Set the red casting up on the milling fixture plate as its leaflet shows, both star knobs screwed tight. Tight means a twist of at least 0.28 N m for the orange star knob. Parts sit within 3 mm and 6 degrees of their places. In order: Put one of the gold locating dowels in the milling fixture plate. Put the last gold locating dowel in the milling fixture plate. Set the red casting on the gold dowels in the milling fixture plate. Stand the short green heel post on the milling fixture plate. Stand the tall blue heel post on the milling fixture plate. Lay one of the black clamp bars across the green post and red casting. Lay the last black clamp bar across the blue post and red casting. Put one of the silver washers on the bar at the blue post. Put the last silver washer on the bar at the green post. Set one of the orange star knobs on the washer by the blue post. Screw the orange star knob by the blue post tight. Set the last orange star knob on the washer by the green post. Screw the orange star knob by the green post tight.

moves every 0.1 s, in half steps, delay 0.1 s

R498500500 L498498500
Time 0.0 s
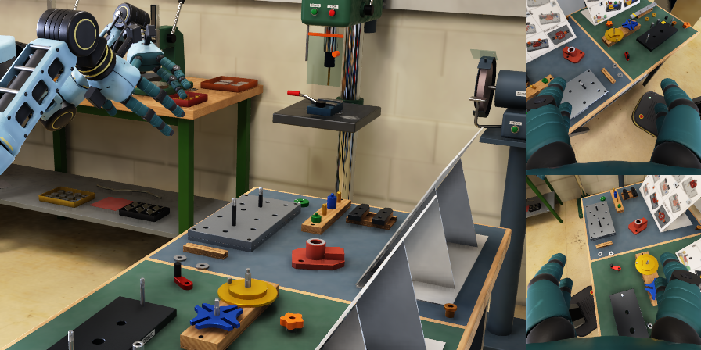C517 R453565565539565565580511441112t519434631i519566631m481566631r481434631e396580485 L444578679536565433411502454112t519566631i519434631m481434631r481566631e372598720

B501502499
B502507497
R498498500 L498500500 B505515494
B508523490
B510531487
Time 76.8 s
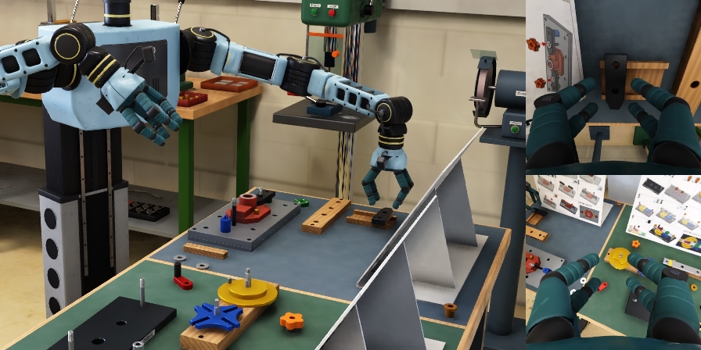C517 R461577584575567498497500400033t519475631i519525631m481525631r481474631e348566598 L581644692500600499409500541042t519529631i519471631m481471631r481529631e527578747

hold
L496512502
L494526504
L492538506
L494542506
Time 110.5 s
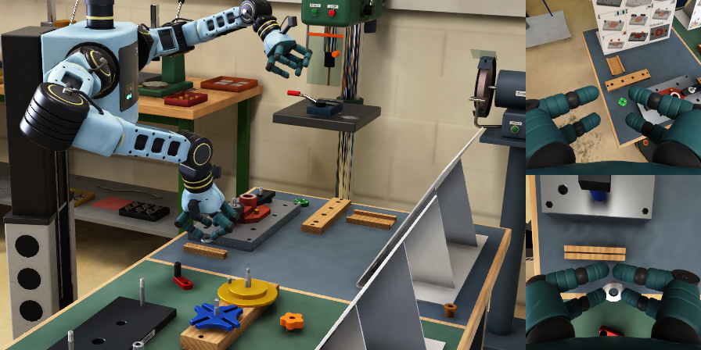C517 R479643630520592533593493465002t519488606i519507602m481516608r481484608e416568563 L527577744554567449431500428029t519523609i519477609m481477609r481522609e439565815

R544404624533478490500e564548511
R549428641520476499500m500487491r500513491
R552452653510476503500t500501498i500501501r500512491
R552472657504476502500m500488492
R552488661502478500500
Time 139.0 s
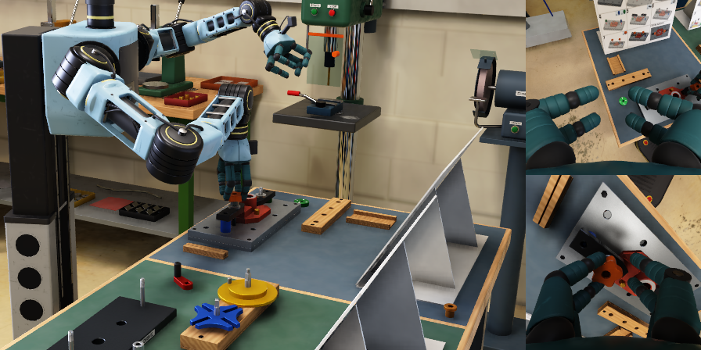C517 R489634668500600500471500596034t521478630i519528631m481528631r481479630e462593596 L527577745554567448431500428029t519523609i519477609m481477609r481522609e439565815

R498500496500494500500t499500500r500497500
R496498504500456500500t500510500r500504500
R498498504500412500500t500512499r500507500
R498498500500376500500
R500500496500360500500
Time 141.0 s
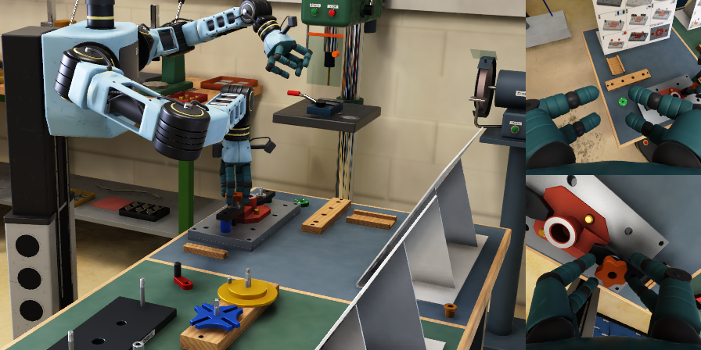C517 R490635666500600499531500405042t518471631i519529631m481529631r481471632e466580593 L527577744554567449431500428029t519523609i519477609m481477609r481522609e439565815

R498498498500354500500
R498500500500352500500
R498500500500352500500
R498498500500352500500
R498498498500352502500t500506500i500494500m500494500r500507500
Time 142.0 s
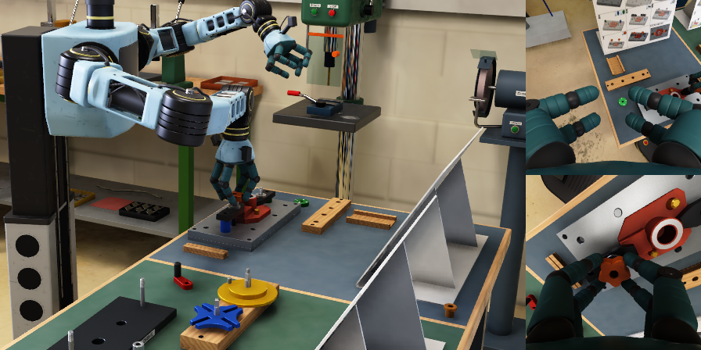C517 R489635666500600500575500566023t518480631i519520631m481517631r481482631e467574593 L527577744554567448431500428029t519523609i519477609m481477609r481522609e439565815

R498500498500582500500t500522489i500464479m500469481r500532480
R498498498500624498500t500520491i500468482m500477486r500524486
R498498498500642498500t500518492i500471484m500480489r500520489
R498496498500646498500t500520491i500467481m500477486r500524486
R498498498500648500500t500523488i500464477m500473482r500527482
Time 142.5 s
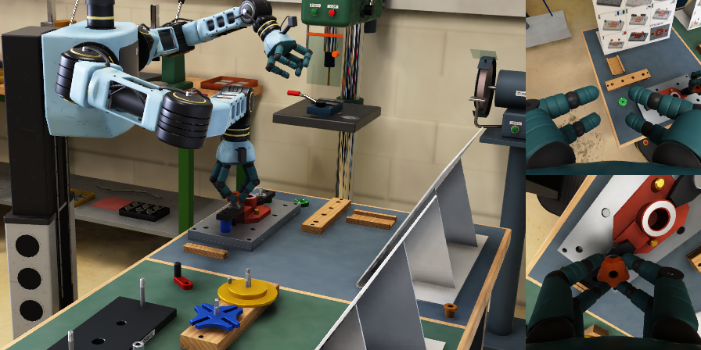C517 R489635666500600500596500527019t519482629i519518630m481510627r481490627e467575593 L527577744554567449431500428029t519523609i519477609m481477609r481522609e439565815

R498498498500648500500t500524487i500462475m500472480r500529480
R500498498500648500500m500472481
R500496498500648498500t499524488
R500496498500648498500
R500496498500648498500e498508502
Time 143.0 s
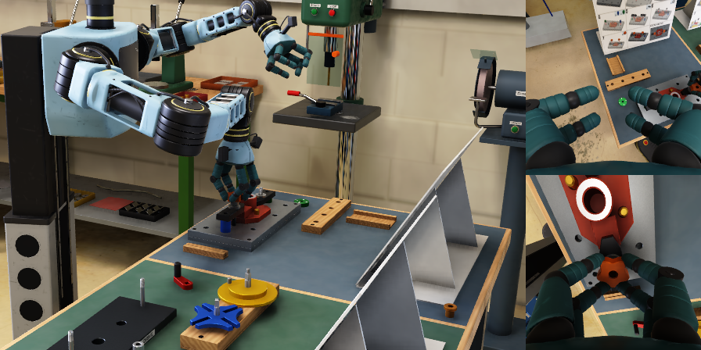C517 R489635666499600500574500433019t519482629i519517629m481509627r481490627e466579593 L527577744554567449431500428029t519523609i519477609m481477609r481522609e439565815

R502496498500648500500
R502496498500648500500
R502496496500648500500
R502496496500648498500
R502496496498650498500
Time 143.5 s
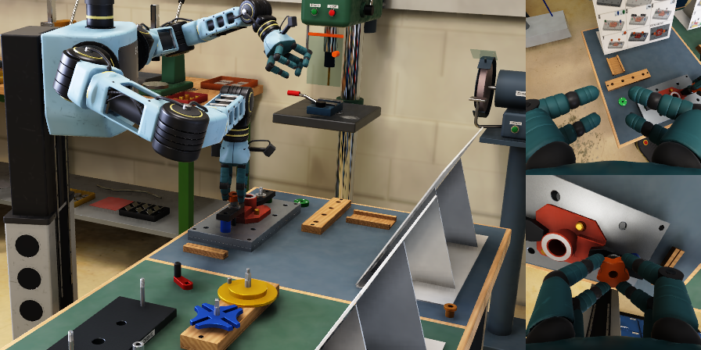C517 R489635666499600500483500402019t519482629i519517629m481510627r481490627e465581593 L527577744554567448431500428029t519523609i519477609m481477609r481522609e439565815

R502498496498650500500
R502498494500650500500
R502496494500648500500
R500496494500648498500
R500496494498648500500
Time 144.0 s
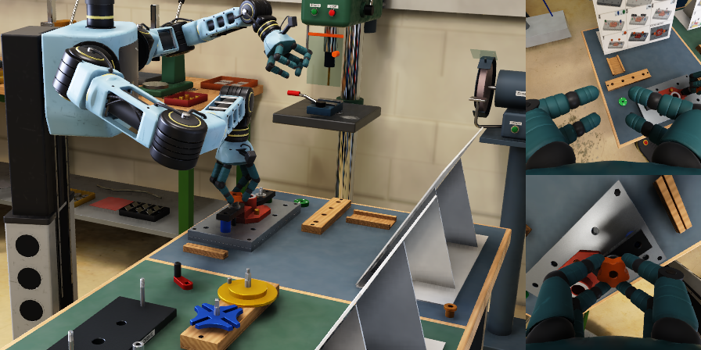C517 R489635666500600500407500463019t519482629i519517629m481510627r481490627e464585594 L527577744554567448431500428029t519523609i519477609m481477609r481522609e439565815

R500498494500648500500
R500496492500648500500
R498498492500648500500
R498496494498648500500
R498498494498642500500t500518492i500470483m500477486r500523486
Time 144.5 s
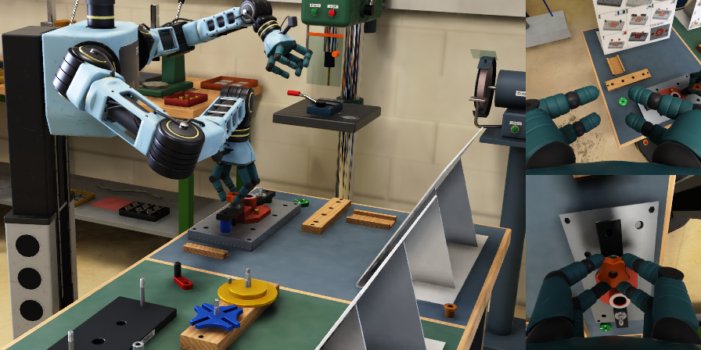C517 R489635666500600500419499559019t519482629i519517629m481510627r481490627e463590594 L527577744554567448431500428029t519523609i519477609m481477609r481522609e439565815

R498496494500604500500t500506498i500489496m500492496r500508496
R496496494500560500500t500499500i500501500m500501500r500499500
Rt500497500i500503500m500503500r500497500
R496498496500508500500t500495500i500504500m500504500r500495500
Rt500490501i500507500m500513501r500485502
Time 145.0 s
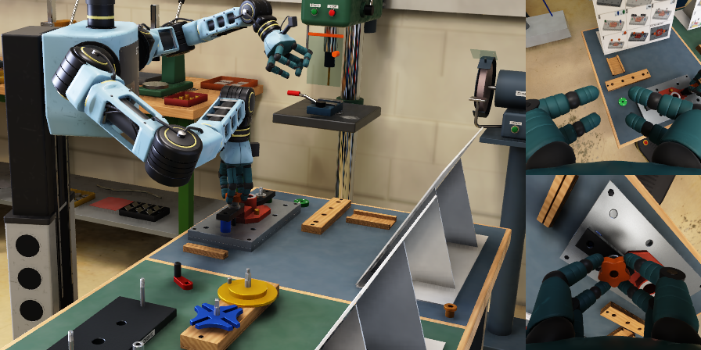C517 R490635666500600500472500596024t519480629i519521630m481513628r481489628e462593595 L527577744554567448431500428029t519523609i519477609m481477609r481522609e439565815

Rt500493502i500509501m500516503r500484503
Ri500506501
Rt500499501i500503501m500507502
R498498500500476500500m500501500r500497501
R498498500500436500500
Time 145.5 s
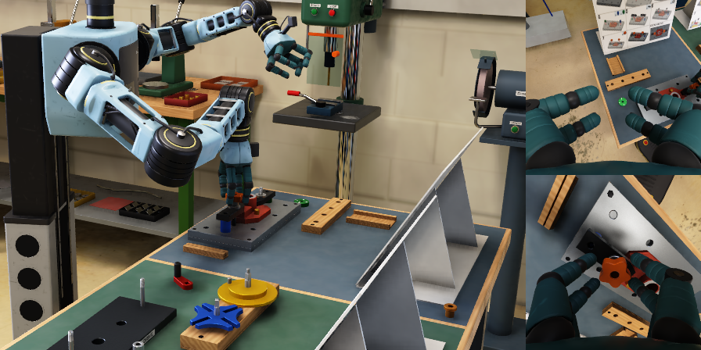C517 R489635666500600500473500596040t519472631i519529631m481529631r481473630e462593595 L527577744554567448431500428029t519523609i519477609m481477609r481522609e439565815

R496498500500396500500m500499500
R496498500500372500500
R498498500500364498500
R498500500500362500500
R498498500500360500500
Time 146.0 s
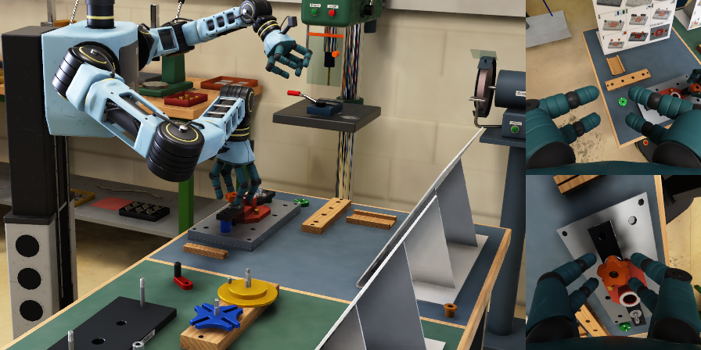C517 R489635666500600500421500562041t519472631i519529631m481528631r481472631e463590595 L527577744554567449431500428029t519523609i519477609m481477609r481522609e439565815

R498500500500360500500
R498498498500360500500
R498498498500360500500
R498498498500360500500
R498498498500360500500
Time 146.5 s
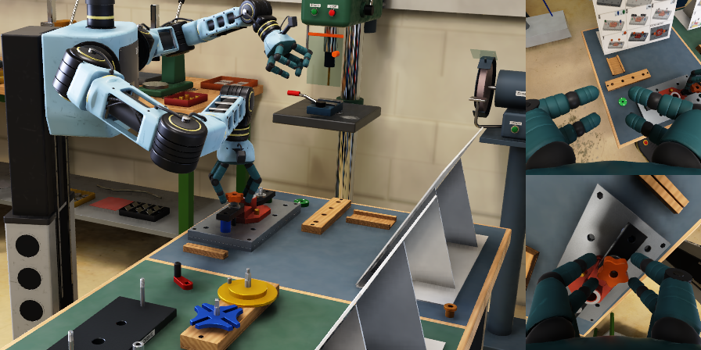C517 R489635666500600500404500472041t519472631i519529631m481528631r481472631e464586594 L527577744554567449431500428029t519523609i519477609m481477609r481522609e439565815

R498500500502360500500
R498500498502360500500
R498500498502360500500
R496498498500360500500
R498498498500360498500
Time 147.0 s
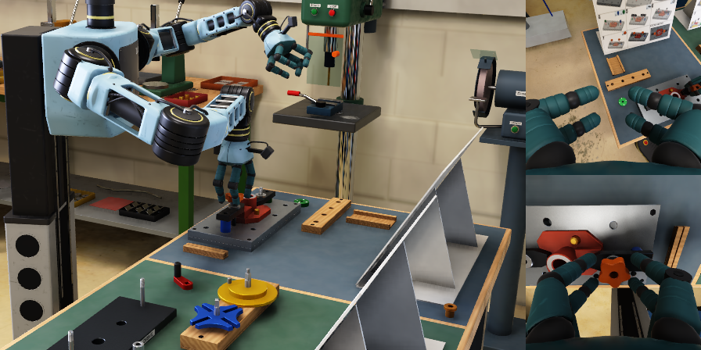C517 R489635666500600500468500405041t519472631i519529631m481528631r481472631e465582593 L527577744554567449431500428029t519523609i519477609m481477609r481522609e439565815

R496498498500360500500
R498498498500360500500e506478498
R498500498500360500500
R498500498500360500500
R498500500502360500500
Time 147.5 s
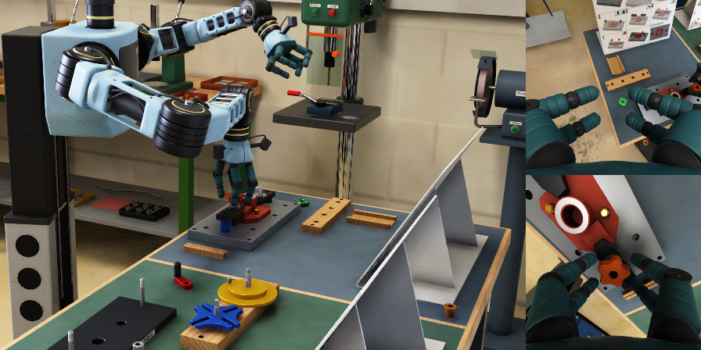C517 R489635666500600500559500420041t519472631i519529631m481528631r481472631e466578593 L527577744554567449431500428029t519523609i519477609m481477609r481522609e439565815

R498498500500360500500
R498498498500360500500
R498498498500358500500t500512500i500488500m500488500r500512500
R498498498500354500500
R498500498500374500500i500488500m500489500r500511500
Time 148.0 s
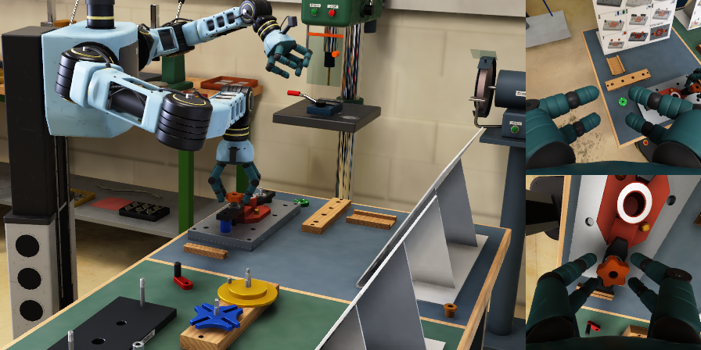C517 R489635666500600500600500503037t519474631i519527631m481527631r481473631e467576593 L527577744554567448431500428029t519523609i519477609m481477609r481522609e439565815

R498500498500418500500t500506498i500489497m500489497r500511497
R500500498500484500500t500518492i500472487m500472487r500530486
R500500498500556500500t499523488i500466480m500466480r500537479
R498498498500608500500t499517493i500475487m500475487r500527487
R498498498500638500500t499512495i500478489m500478489r500524489
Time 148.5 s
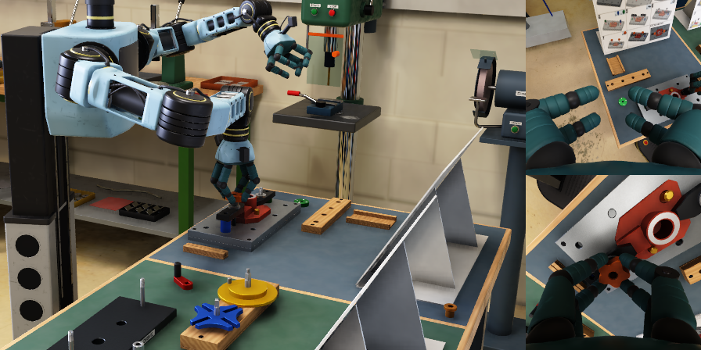C517 R489635666500600500589500546010t520487629i519514630m481514630r481484630e467575593 L527577744554567448431500428029t519523609i519477609m481477609r481522609e439565815

R498498498500650500500t499513494i500477488m500477488r500525487
R496498498502654500500r500526487
R496498498502654498500e496512500
R496498498500654498500
R496498500500652500500t499512495i500478489m500478489r500524488
